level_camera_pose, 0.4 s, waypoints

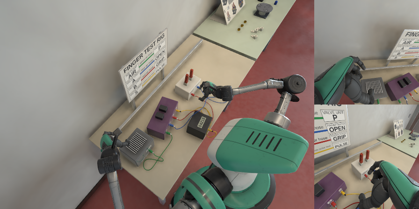R 209 930 655, -50 87 6, 16 2 99, 39, tips 15 9 115, 15 84 116, 7 43 74, -10 40 66, -21 39 60. L -196 781 326, 38 77 50, 87 -13 -47, 39, tips 15 -10 115, 15 -84 116, 7 -44 74, -10 -40 66, -21 -39 60. Base. Camera 1185, -4 85 53, 100 5 0
R552732414450587506516502599039t500500500i500500500m500500500r500500500l500500500 L451695331538577550587487453039t500500500i500500500m500500500r500500500l500500500 B500500500

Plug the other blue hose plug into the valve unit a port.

R567722438443581489492509599039m500501500 Li500501500m500500499r500500499l500500499
